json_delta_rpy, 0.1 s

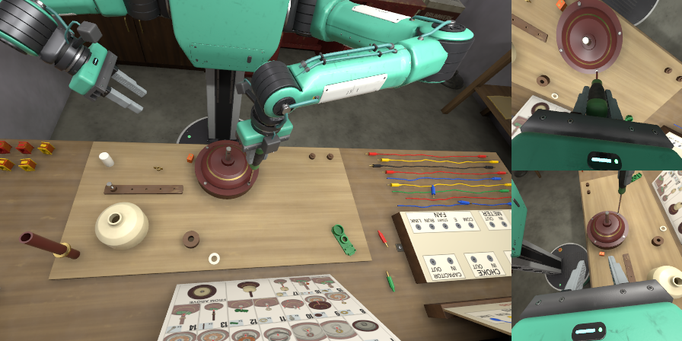R 413 -216 260, 0 67 -74, 100 1 1, 44. L 535 69 214, 0 0 -100, -34 94 0, 29. Base. Camera 848 -26 694, -49 16 -86, 6 99 15

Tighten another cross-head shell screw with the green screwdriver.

{"left": {"position": {"x": 0.4, "y": 0.1, "z": -1.5}, "rotation": {"roll": -0.3, "pitch": 0.3, "yaw": 10.0}, "grip": 0.00}}
